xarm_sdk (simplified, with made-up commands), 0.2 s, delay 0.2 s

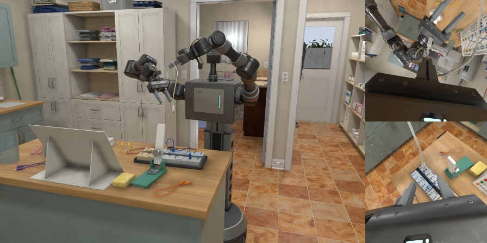R 570 -92 340, 25 63 -74, 93 -37 0, 54. L 551 -59 530, -3 -88 -47, 97 9 -23, 3. Base. Camera 1962 682 631, -87 -42 -25, -43 90 0
right.set_servo_cartesian([569.9, -91.8, 340.1, 179.9, -42.6, 68.5])
right.set_gripper_position(421)
left.set_servo_cartesian([550.9, -59.1, 530.2, -154.3, 58.3, 117.8])
left.set_gripper_position(24)
base.move(0.0, 0.0, 0.0)

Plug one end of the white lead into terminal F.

right.set_servo_cartesian([592.2, -35.7, 315.6, 180.0, -38.8, 68.4])
left.set_servo_cartesian([551.2, -57.6, 530.2, -154.2, 58.4, 117.9])
left.set_gripper_position(29)
